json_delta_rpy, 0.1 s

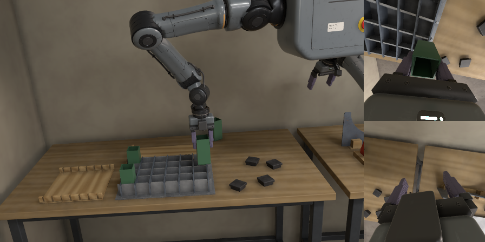R 407 -209 290, 43 4 -90, 15 -99 2, 94. L 195 401 165, 0 0 -100, -10 -100 0, 55. Base. Camera -1074 648 742, 93 -13 -34, -16 -98 -8

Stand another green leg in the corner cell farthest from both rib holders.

{"left": {"position": {"x": -15.5, "y": 7.5, "z": -0.6}, "rotation": {"roll": 0.0, "pitch": -0.2, "yaw": -1.6}, "grip": 0.48}}
